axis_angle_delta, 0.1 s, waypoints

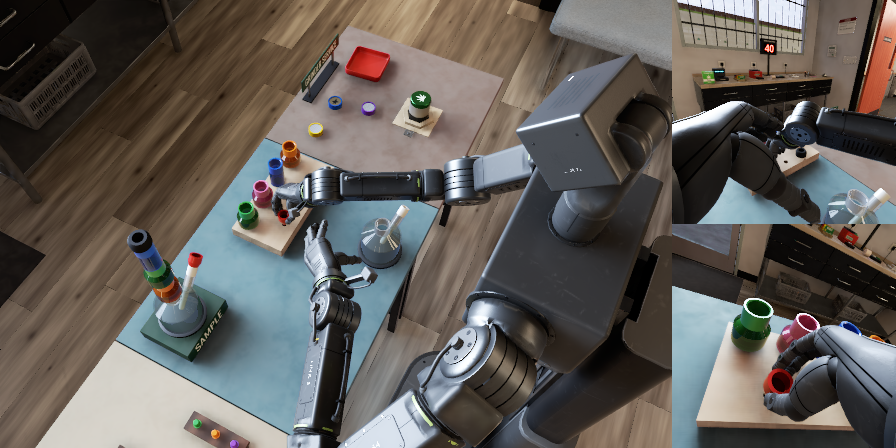R 612 -74 71, 9 26 -96, 94 -34 0, 22, tips 13 21 104, 20 55 105, 5 56 105, -8 34 51, -17 33 46. L 404 18 262, 0 -77 -64, -94 23 -26, 81, tips 13 10 103, 18 -89 104, 3 -90 105, -11 -90 102, -24 -88 86. Base. Camera 121 509 1257, 27 -45 -85, -86 -50 0

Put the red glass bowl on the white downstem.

right position: -2.6 -2.8 5.5; rotation: 0.85 0.00 -0.53 6.4; gripper: 0.7; thumb: 0.1 1.9 -0.6; index: -0.2 -1.0 -0.3; middle: 0.0 -1.0 -0.4; ring: 0.0 0.0 -0.3; little: 0.0 0.0 -0.2
left position: 0.1 0.0 -0.1; rotation: 0.01 -0.12 0.99 0.5
base: 0.0 0.1 0.0
